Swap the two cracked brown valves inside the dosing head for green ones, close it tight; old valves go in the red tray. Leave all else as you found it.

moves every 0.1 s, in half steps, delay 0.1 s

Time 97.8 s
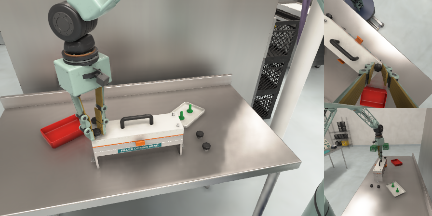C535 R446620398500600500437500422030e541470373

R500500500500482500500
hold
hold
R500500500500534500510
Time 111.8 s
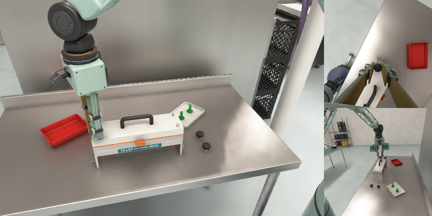C535 R446620398500600500440500580030e542470373

R500500500500418500500
R500500500500418500500
R500500500500420500500
R500500500500420500500
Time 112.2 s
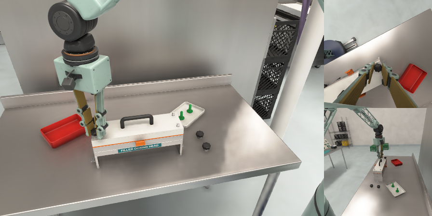C535 R446620398500600500405500531030e542470373

R500500500500418500500
R500500500500418500500
R500500500500420500500
R500500500500420500500
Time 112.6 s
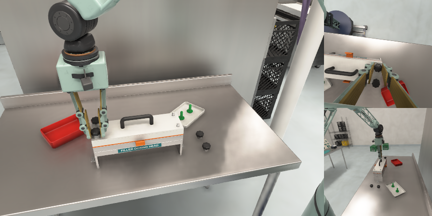C535 R446620398500600500404500471030e542470373

R500500500500420500500
R500500500500420500500
R500500500500424500500
R500500500500452500500
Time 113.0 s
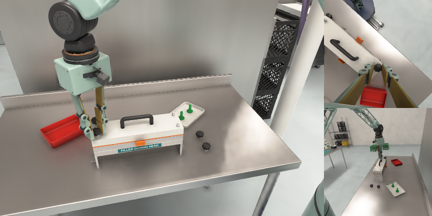C535 R446620398500600500437500422030e542470373

R500500500500482500500
hold
hold
R500500500500534500510
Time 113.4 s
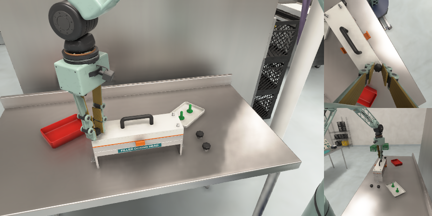C535 R446620398500600500455500411030e542470373

R500500500500568500508
R500500500500580500500
R500500500500580500500
R500500500500582500500
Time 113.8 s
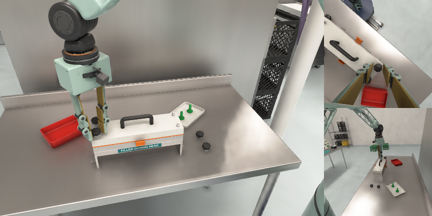C535 R446620398500600500425500434039e542470373

R500500500500582500500
R500500500500580500500
R500500500500580500500
R500500500500580500500
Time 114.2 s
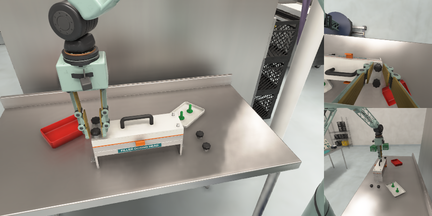C535 R446620398500600500401500489038e542470373

R500500500499580498500
R500500500500580500500
R500500500500580500500
R500498500500580500500
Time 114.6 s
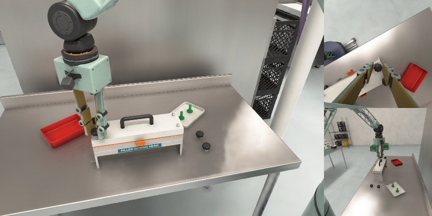C535 R446620398500600500412500547038e542470373

R498500501500580500500
R500500500500580500500
R500500500500582500500
R500500500500582500500
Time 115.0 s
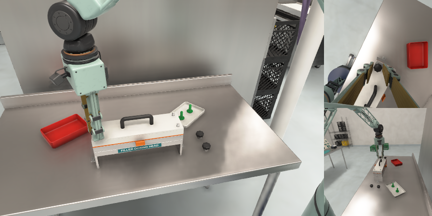C535 R446619398500600500454500589038e542470373

R500500500500580500500
R500500500500580500500
R500500500500580500500
R500500500500580500500
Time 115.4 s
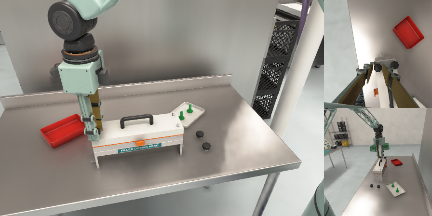C535 R446619398500600500513500599038e542470373

R500500500500580500500
R500500500500580500500
R500500500500580500500
R500500500500582500500
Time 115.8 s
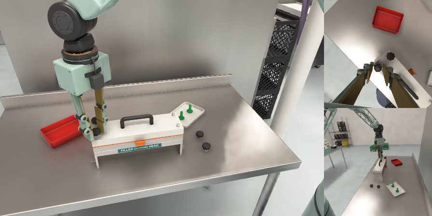C535 R446620398500600500566500575038e542470373

R500500500500582500500
R500500500500580500500
R500500500500580500500
R500500500500580500500
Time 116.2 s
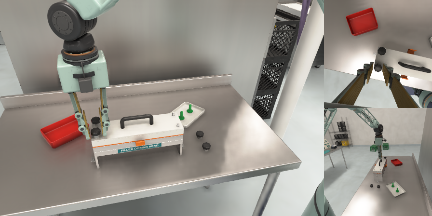C535 R446619398500600500597500524038e542470373

R500500500500580500500
R500500500500580500500
R500500500500580500500
R500500500500580500500
